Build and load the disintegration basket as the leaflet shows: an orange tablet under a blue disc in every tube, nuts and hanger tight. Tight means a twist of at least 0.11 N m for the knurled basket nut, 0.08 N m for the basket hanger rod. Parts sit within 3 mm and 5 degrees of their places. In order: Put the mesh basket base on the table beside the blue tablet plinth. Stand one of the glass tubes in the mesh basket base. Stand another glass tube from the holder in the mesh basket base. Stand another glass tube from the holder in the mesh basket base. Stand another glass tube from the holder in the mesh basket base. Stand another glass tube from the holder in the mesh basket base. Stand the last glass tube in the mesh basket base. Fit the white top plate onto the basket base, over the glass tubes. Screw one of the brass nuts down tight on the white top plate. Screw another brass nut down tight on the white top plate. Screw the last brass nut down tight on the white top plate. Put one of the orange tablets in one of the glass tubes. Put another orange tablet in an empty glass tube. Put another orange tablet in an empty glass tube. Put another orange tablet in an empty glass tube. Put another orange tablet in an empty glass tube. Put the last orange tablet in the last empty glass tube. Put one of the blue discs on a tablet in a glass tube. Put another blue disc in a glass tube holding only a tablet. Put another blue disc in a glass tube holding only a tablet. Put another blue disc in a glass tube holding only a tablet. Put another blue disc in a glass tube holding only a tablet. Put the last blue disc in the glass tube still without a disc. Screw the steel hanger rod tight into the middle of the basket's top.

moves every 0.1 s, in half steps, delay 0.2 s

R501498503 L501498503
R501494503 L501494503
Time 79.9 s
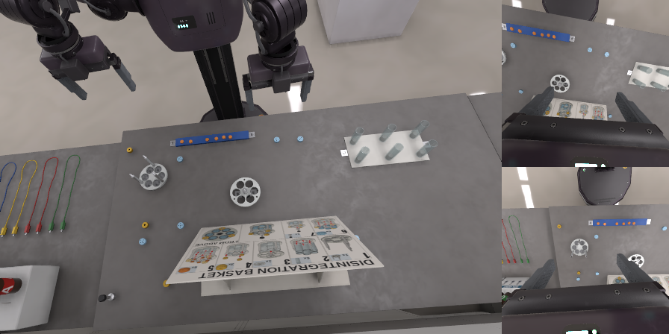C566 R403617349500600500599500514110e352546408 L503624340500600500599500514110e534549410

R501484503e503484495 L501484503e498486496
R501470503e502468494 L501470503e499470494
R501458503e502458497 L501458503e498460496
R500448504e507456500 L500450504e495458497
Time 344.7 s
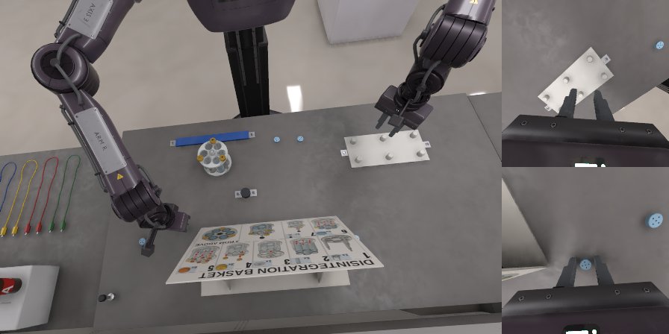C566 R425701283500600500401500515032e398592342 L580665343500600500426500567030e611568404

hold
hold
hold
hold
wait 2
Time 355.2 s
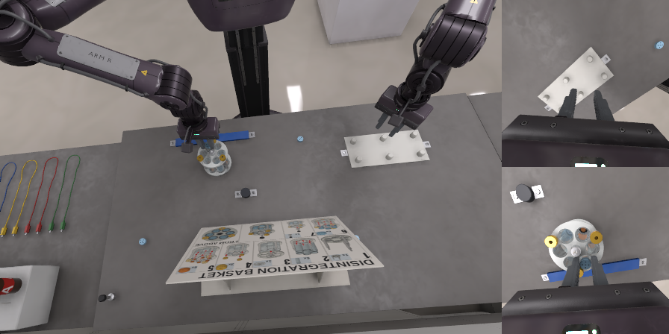C566 R448680343500600500400500503020e385573348 L580665343500600500426500567030e611568403

hold
hold
hold
hold
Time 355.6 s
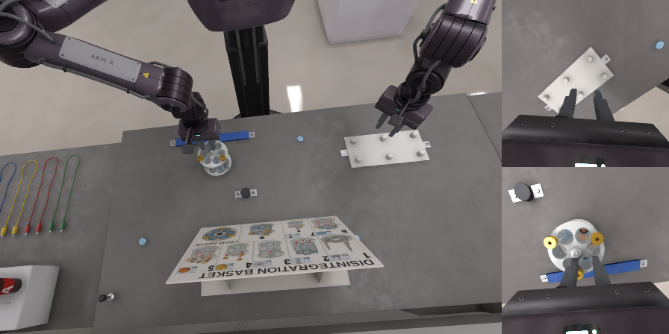C566 R449681343500600500400500502025e385573348 L580665343500600500426500567030e611568403

hold
hold
R498486503
R497466501
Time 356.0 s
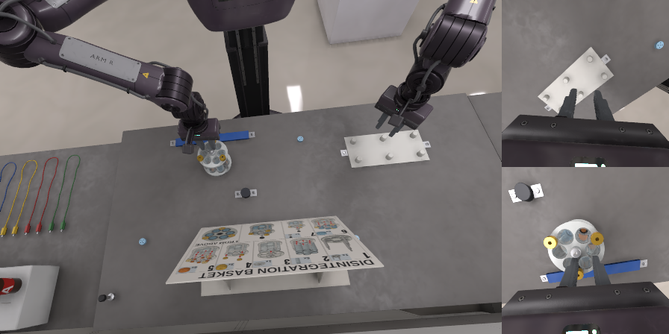C566 R449681343500600500400500502025e385573348 L580665343500600500426500567030e611568403

R497440498500504500500
R491426487500510500500e481460519
R475448453500528500500e480472520
R459484419500546500507e483494515
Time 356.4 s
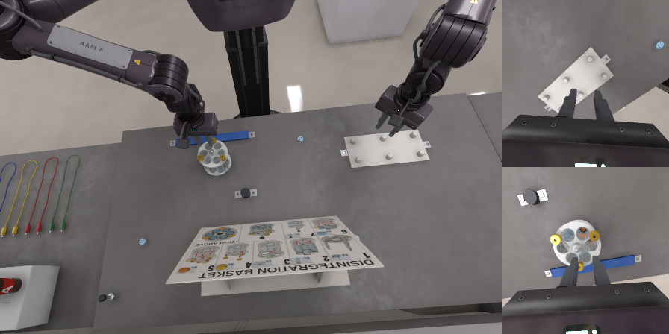C566 R448669342500600499400500505025e382567351 L580666343500600500426500567030e611568404

R452508401500554500500
R449516397500558500500
R450518400500558500500
R452516403500556500500
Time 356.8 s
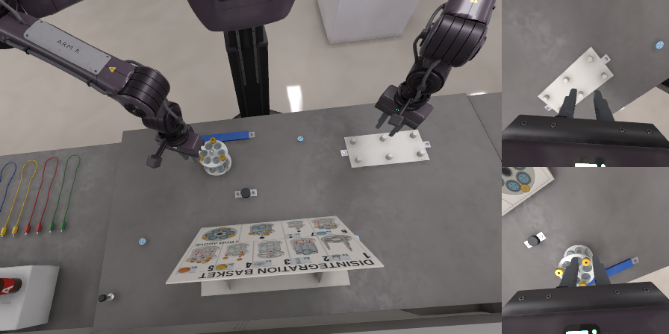C566 R439668324500600500408500539025e379567354 L580665343500600500426500567030e611568403

R455514410500552500500
R460512420497546501500e526510478
R473508442497534501500e523504482
R482504465498520499500
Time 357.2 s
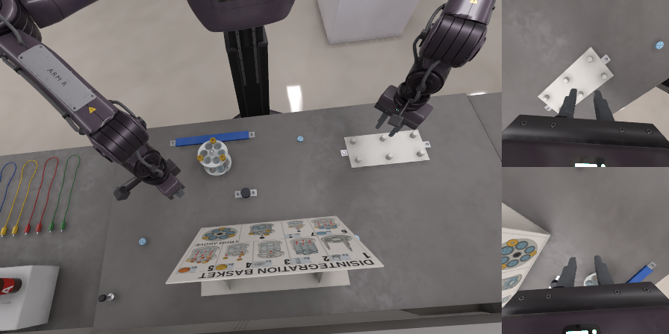C566 R428672300500600500435500576032e383571350 L580665343500600500426500567030e611567404

R490502486500510500500
hold
hold
hold
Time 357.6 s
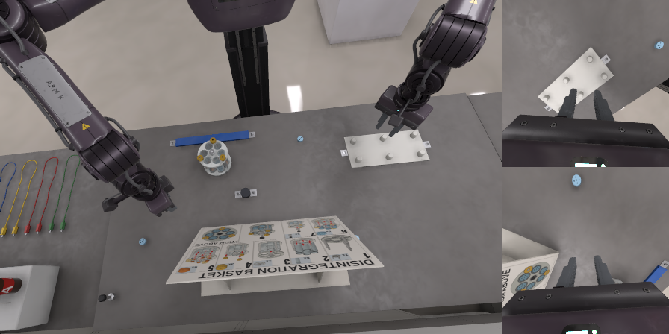C566 R426673295500600500443500582032e385571349 L580665343500600500426500567030e611568404

hold
hold
B502497500
B507487500
B515474500
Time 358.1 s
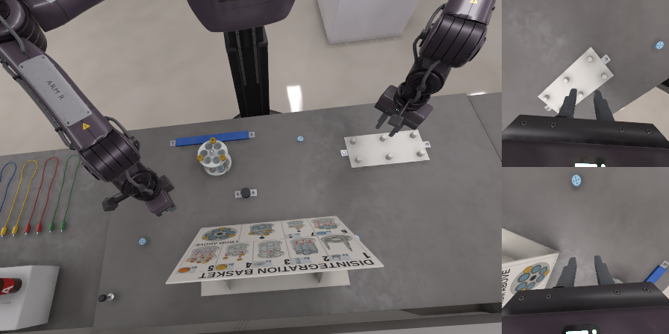C566 R426673295500600500443500582032e384571348 L580666343500600500426500567030e611568403

B522462500
B525455499
B526453499
B525457499
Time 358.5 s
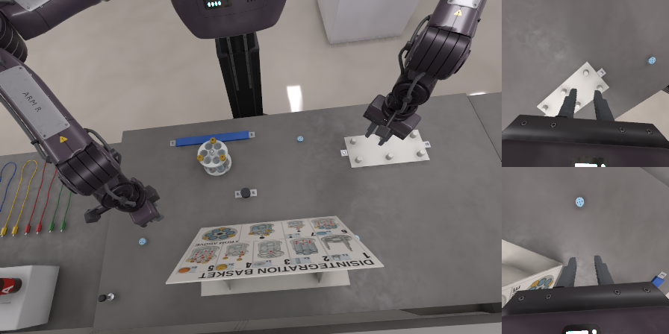C566 R411673284500600500443500582032e370571338 L566666331500600500426500567030e597568392

B520465499
B513477500
R509492508 B505491500
hold
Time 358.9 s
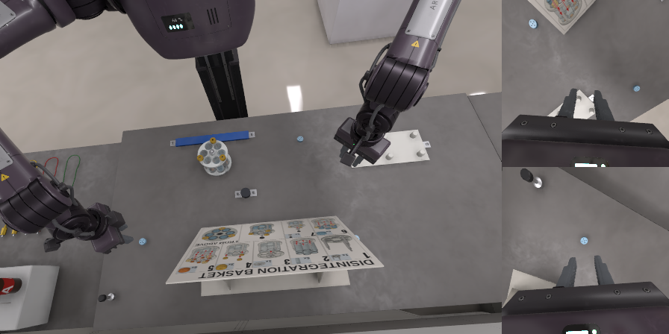C566 R395674273501600500443500582032e355571327 L550665320501600500426500568030e583568382

hold
hold
R495504497500500500500
hold
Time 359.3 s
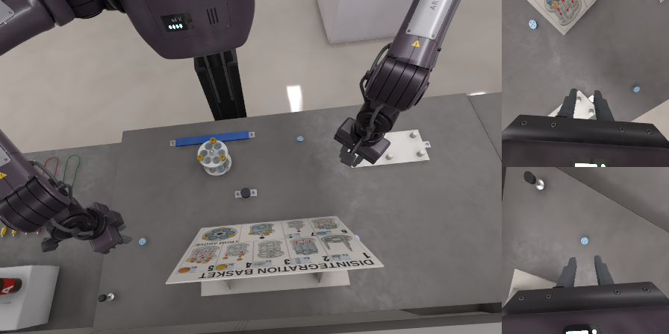C566 R397673274500600500443500582032e356571327 L552666321500600500426500568030e583568381

hold
hold
hold
hold
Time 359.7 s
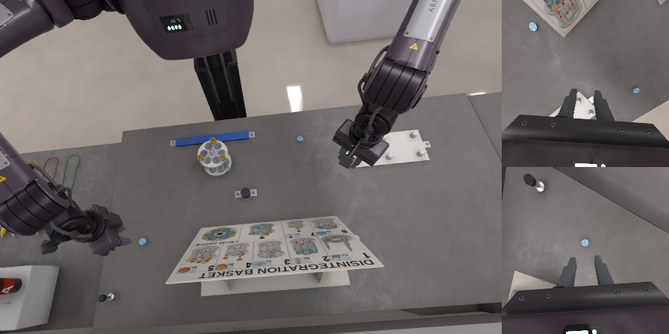C566 R396674273500600500443500582032e356571327 L551665320500600500426500568030e582568381

R501516503
R499536502
R499554502
R502564501
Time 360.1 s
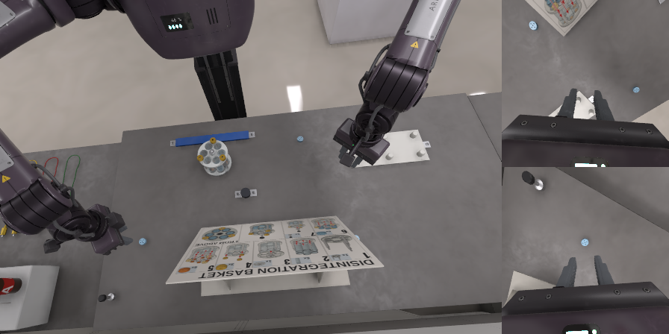C566 R397677274500600500443500582032e356573326 L551665320500600500426500568030e582568381

R502556501
R502540501
R501520503
hold
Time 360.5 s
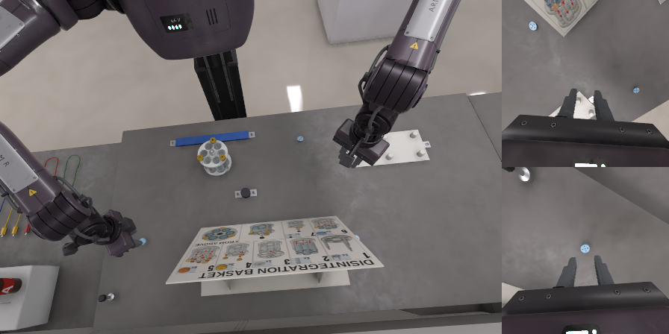C566 R397690273500600500443500582032e359579324 L551665320500600500426500568030e582568381

hold
hold
hold
R496510502
R494520501
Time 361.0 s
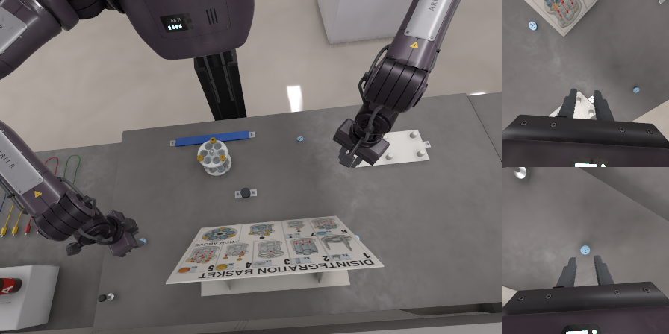C566 R397690273500600500443500582032e360580324 L551665320500600500426500568030e582568381

R496534502
R499540502
R499534502
R499522502
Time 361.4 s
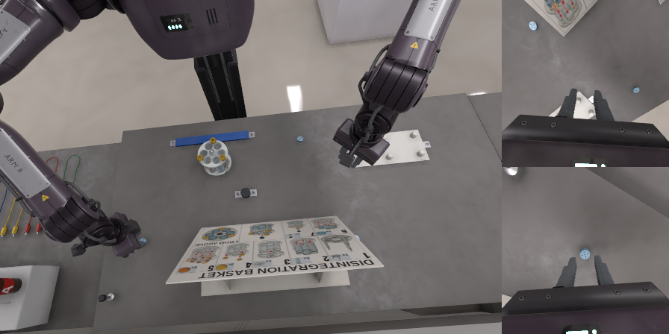C566 R397696273500600500443500582032e361582323 L551665320500600500426500568030e582568381

hold
hold
R499498502500500500486
hold
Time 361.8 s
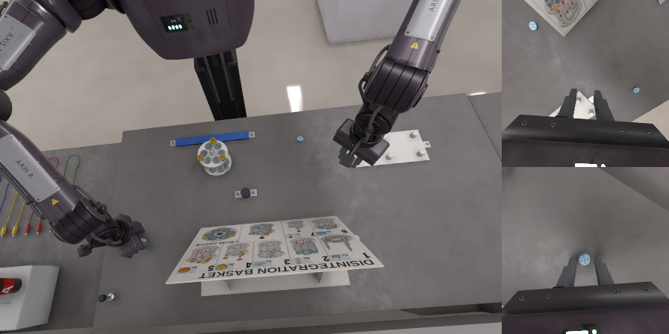C566 R396701273500600500443500582032e362585323 L551665320500600500426500568030e582568381

hold
hold
hold
hold
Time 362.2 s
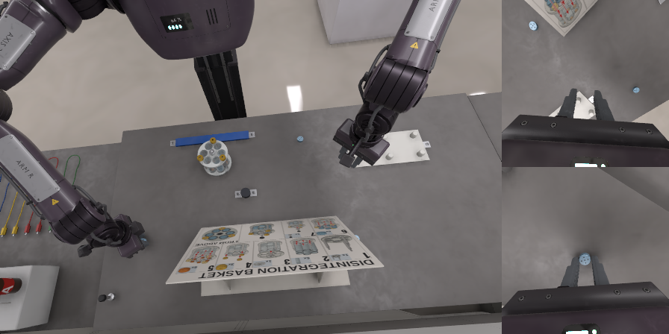C566 R397701273500600500443500582020e362586322 L551665320500600500426500568030e582568381

hold
R499498502500500500497
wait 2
R504486509
R512470519e496480500
R532460544500502500500
R551458573500504500500
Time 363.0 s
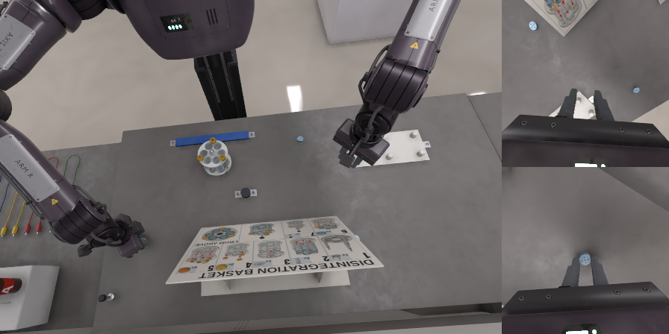C566 R397699274500600500443500582020e361583323 L551666320500600500426500568030e582568381

R562458589500504500500
R569460593500504500500
R570462594500504500500
R569462596500504500500e516490489
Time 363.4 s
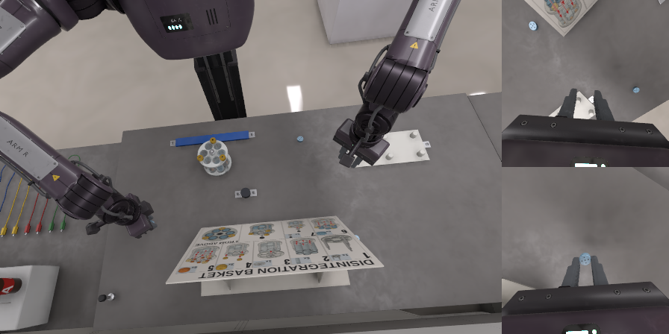C566 R409689290500600500445500584020e357580325 L551665320500600500426500568030e582568381

R569462596500504500500e528488482
R569462596502504501500
R571462597503506499500
R569464596
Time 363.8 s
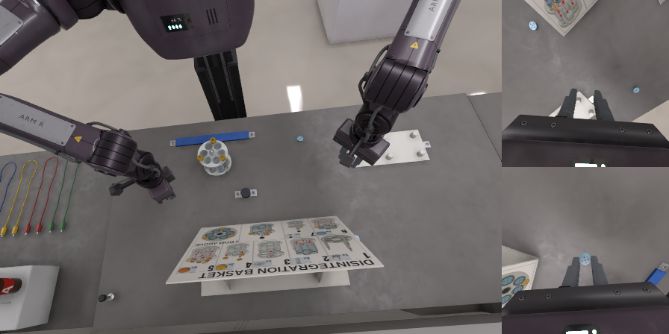C566 R423682309500600499447501585020e360578324 L551665320500600500426500568030e582568381

R565468591500504500500e571494470 Le499502494
R561472584500504500500e584474468 Le497502493
R544486561e571478478
R523500538503502499500
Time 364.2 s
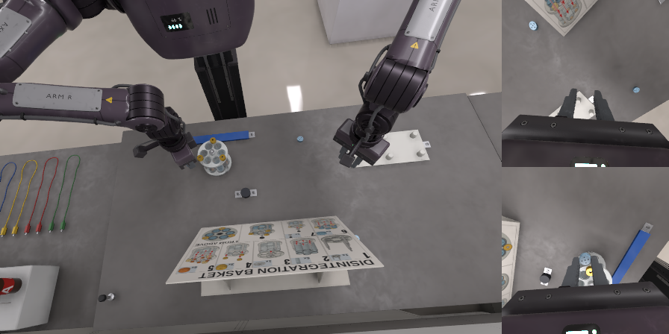C566 R439674330500600499450500587020e373577317 L551665320500600500426500568030e582568381

R508502517
hold
hold
hold
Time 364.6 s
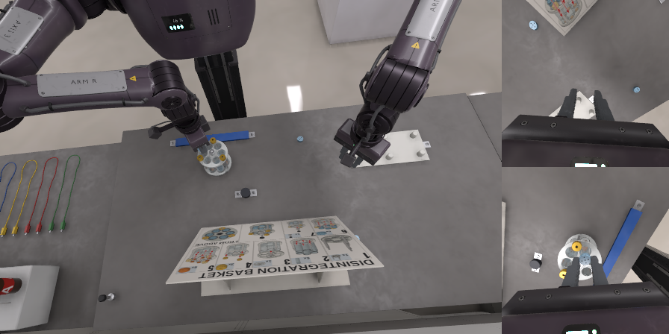C566 R446673339500600500452500588020e383575314 L551666320500600500426500568030e582568381

R500510504
R500522504
R498524503
R497520501
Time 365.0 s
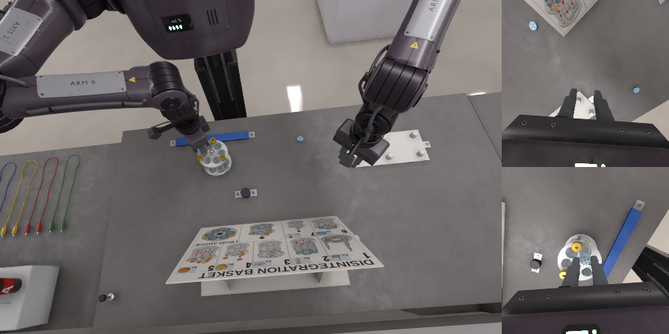C566 R446674339500600500452500588020e383577314 L551666320500600500426500568030e582568381

R497518501
R498516503
R498512503
R499508502497502501505
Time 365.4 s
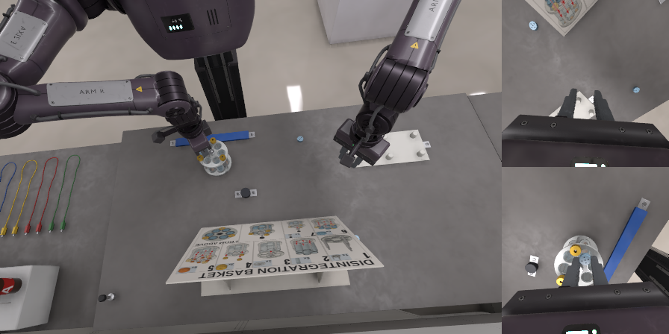C566 R446679339500600501452499588020e384580314 L551666320500600500426500568030e582568381

R499504502
R497502501500500500500
R497502501
hold
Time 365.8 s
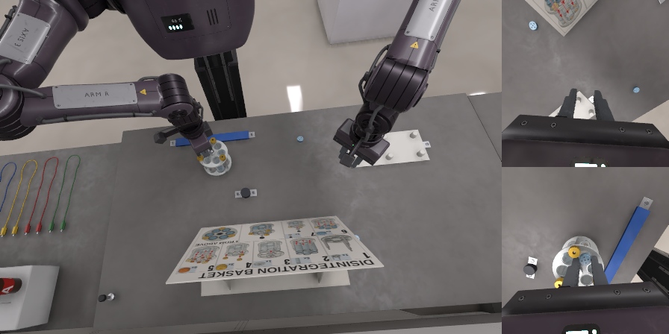C566 R446680339499600499452500588020e385580314 L551665320500600500426500568030e582568381

hold
hold
hold
hold
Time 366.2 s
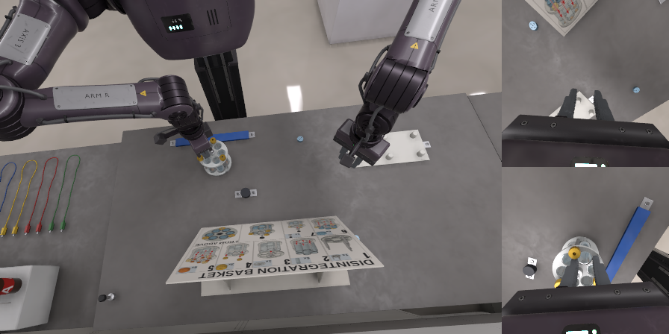C566 R446681339500600500452500588025e385580314 L551666320500600500426500568030e582568381

R497484501 L498498496500488500497
R496466500 L500496488500472500500
R481444493 L502494478500452500500
R462432481e443448516 L503492466500432500500
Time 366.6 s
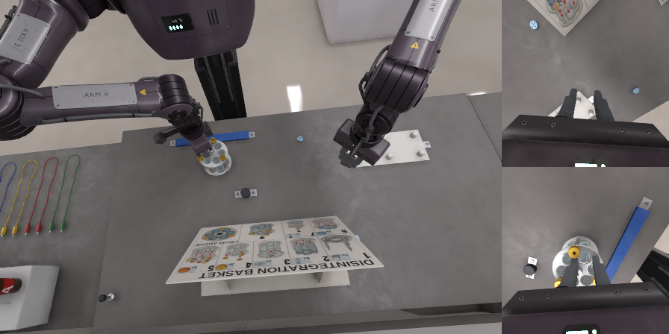C566 R446678339500600500452500588025e384578314 L551665319500600500422500562030e582568380

R434448463e411454531 L504492460500418500500
R407474448e391474549 L502492459498414499500
R396490444e385490562 L503492457498412499500
R397496442e399496566 L503490457500412500500
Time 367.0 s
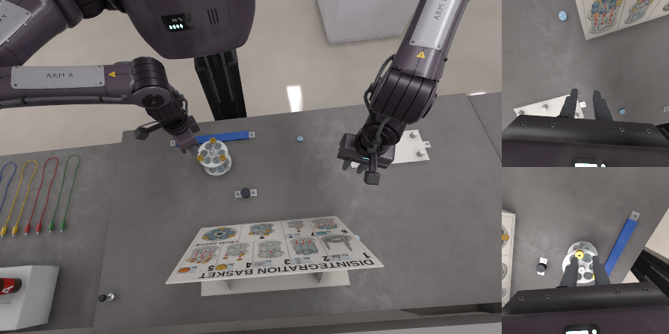C566 R435667332500600500452500588025e365569321 L553664311500600500401500513027e580568373

R397498442 L507492459500412500500
R400498441 L508492458500412500500
R399498443 L508492458500412500500
R399498443 L507492459498412499500
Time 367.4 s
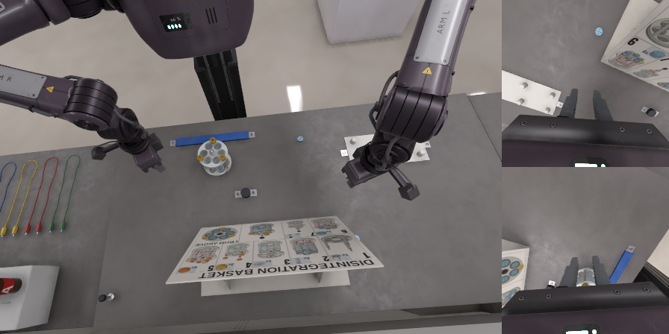C566 R412666319500600500452500588025e344570337 L554663301500600500415500447027e576569366

R397498442 L506492461498416499500e476500463
R399496443 L505494465500424500500e475492465
R407496446 L504494474500444500500e479494473
R417498452 L502494485500466500500e486496481
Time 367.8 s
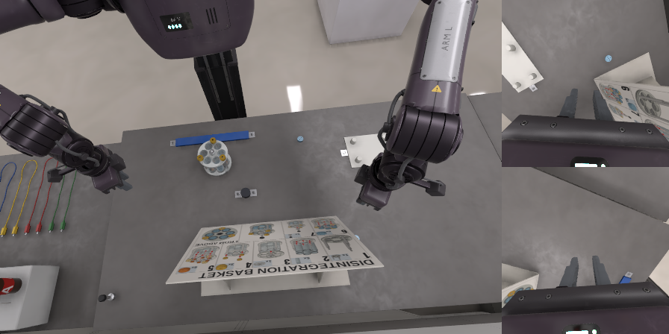C566 R389666306500600500452500588025e335572350 L556661292500600500466500406027e572569359

R439498466 L502496494500484500500
R465496480
R485498493
R496498500
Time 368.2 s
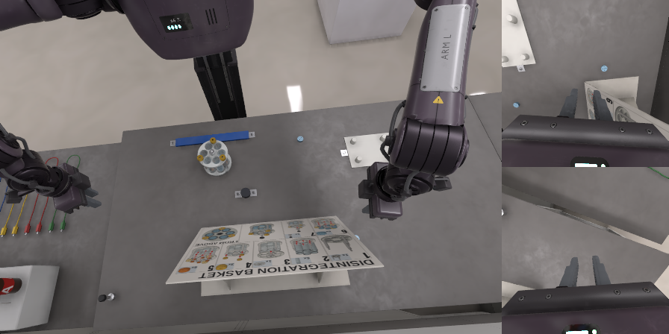C566 R373665296500600500452500588025e333573353 L556661288500600500488500401027e570568357

hold
hold
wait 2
R503498502
hold
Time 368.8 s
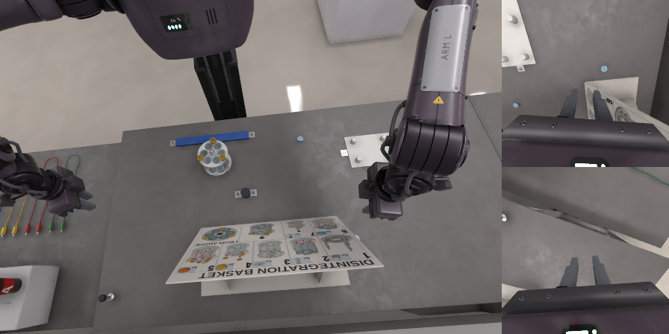C566 R372665295500600500452500588025e333573353 L556661288500600500488500401027e570568357

R502498504
hold
hold
hold
B503501500
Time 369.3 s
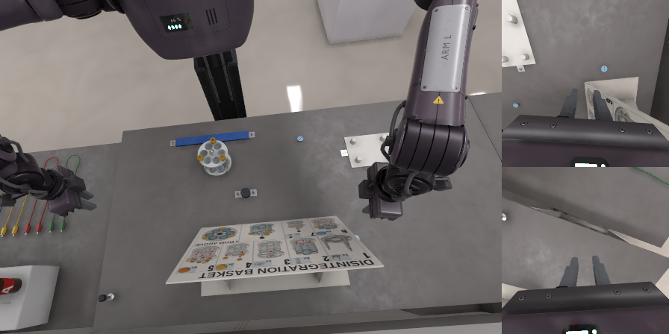C566 R372665295500600500452500588025e333573353 L556661288500600500488500401027e570568357

B512506500
B523512500
B531516500
B533517500
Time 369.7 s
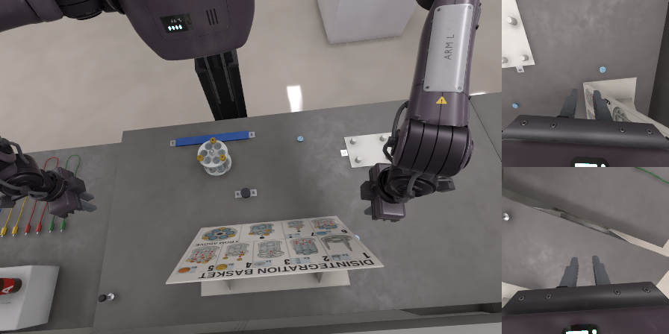C566 R374665292500600499452501588025e336573348 L558660285500600500488500401027e573568352

B530515500
B521510500
B509504500
hold
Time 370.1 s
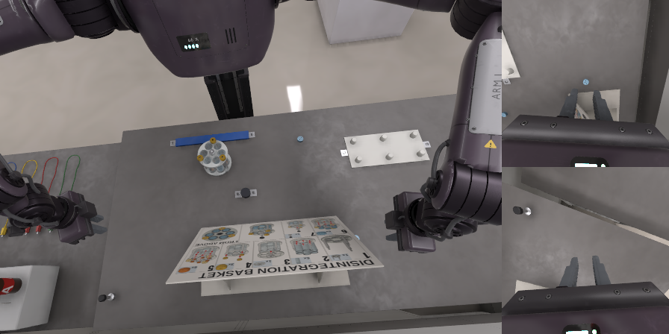C566 R384666278499600500452499588025e343573338 L568662271499600501488501401027e580569342

hold
hold
hold
hold
